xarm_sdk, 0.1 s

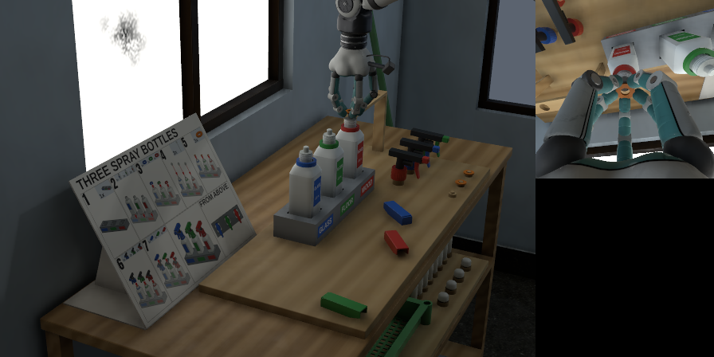R 678 -138 230, 0 0 -100, 92 40 0, 22, tips 0 -18 147, 18 -5 147, 12 16 147, -11 15 147, -17 -6 146. Base. Camera -51 1645 882, 43 -81 -40, -88 -47 1
arm.set_servo_cartesian([678.2, -138.1, 229.6, -180.0, 0.3, 113.4])
arm.set_gripper_position(118)
arm.move_thumb(0.0, -18.5, 147.1)
arm.move_index(18.1, -5.5, 146.7)
arm.move_middle(11.7, 16.1, 146.8)
arm.move_ring(-10.8, 14.9, 146.8)
arm.move_little(-17.1, -5.8, 146.3)
base.move(0.0, 0.0, 0.0)

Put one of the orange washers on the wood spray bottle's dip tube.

arm.set_servo_cartesian([676.6, -138.8, 219.6, -180.3, 0.1, 113.4])
arm.set_gripper_position(40)
arm.move_thumb(0.0, -11.4, 143.7)
arm.move_index(9.8, -2.8, 142.6)
arm.move_middle(7.3, 8.3, 142.8)
arm.move_ring(-5.8, 7.2, 142.2)
arm.move_little(-10.9, -3.0, 143.3)
base.move(0.0, -0.1, 0.0)
